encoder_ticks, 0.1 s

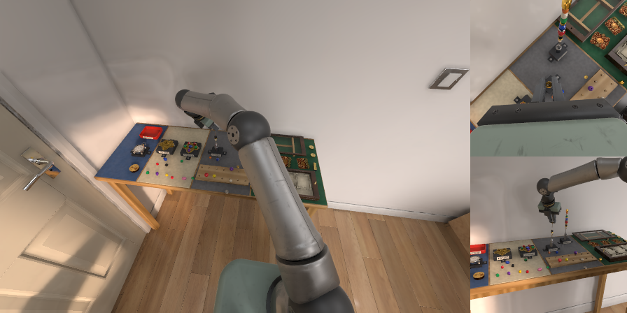R joints -29 57 22 55 -52 72 -81, 660 356 181, 39 -33 -86, -65 -76 0, 12. Torso joints 536. Camera 9 161 743, 65 10 -76, 15 -99 0
1719,2701,2301,2677,1456,2873,1125,12,536

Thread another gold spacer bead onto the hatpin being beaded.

1718,2719,2293,2694,1449,2844,1147,9,536
